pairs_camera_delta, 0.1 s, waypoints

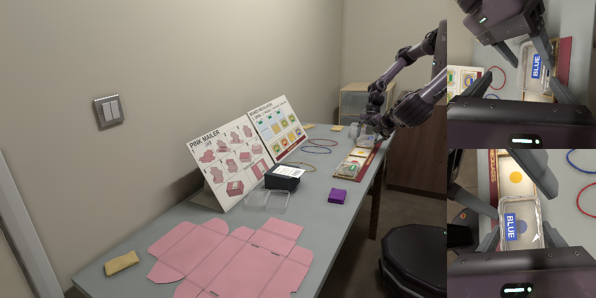R 771 -65 1483, -26 96 -7, -79 -17 59, 78. L 753 -80 1436, -20 36 91, 63 76 -17, 110. Base. Camera 605, -11 -93 -36

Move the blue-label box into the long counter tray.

R: position x=+6 y=+10 z=-2 rotation rx=+4.6 ry=-0.8 rz=+0.6 grip=-10 | L: position x=+0 y=-1 z=-2 rotation rx=+0.6 ry=-0.3 rz=+0.4 | base forward=+0 left=+0 turn_left=+0.0
